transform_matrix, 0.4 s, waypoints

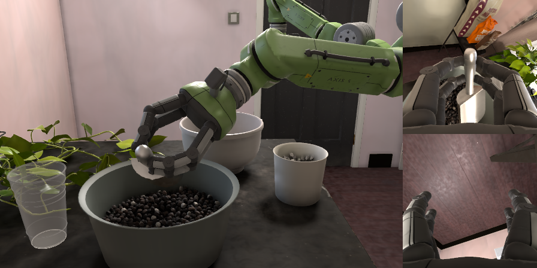R 291 -625 1081, 0 0 -100, 71 71 0, 126, tips 18 -74 147, 18 74 147, -18 74 147, -18 -74 147. L 895 135 1121, 85 24 -47, 50 -66 57, 15, tips 18 16 146, 18 -15 145, -18 -13 145, -18 13 145. Camera 966 626 1318, -27 -91 -32, -95 30 -2
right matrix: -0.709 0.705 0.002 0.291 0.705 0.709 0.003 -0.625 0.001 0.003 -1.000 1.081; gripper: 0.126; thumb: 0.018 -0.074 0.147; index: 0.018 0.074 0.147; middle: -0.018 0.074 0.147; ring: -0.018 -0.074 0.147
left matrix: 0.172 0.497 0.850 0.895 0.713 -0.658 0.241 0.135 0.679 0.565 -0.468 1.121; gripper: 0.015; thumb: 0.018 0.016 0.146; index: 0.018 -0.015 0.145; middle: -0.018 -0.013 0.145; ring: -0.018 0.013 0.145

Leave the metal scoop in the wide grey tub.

right matrix: -0.709 0.705 0.002 0.290 0.705 0.709 0.003 -0.625 0.001 0.004 -1.000 1.081
left matrix: 0.200 0.517 0.832 0.898 0.797 -0.580 0.168 0.144 0.569 0.630 -0.528 1.064; gripper: 0.000; thumb: 0.018 -0.009 0.133; index: 0.019 0.022 0.123; middle: -0.017 0.023 0.121; ring: -0.017 -0.022 0.123
